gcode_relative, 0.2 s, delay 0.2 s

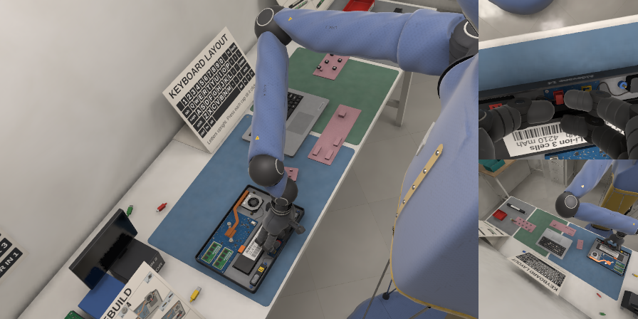R 502 -22 22, 14 6 -99, 40 91 11, 8, tips 0 -16 159, 15 15 160, -15 14 159. Base. Camera 207 581 1239, 33 -55 -77, -92 -35 -14

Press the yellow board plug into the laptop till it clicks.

G91 G1 X0.1 Y0.0 Z2.6 A0.0 B0.0 C0.0 S8.9
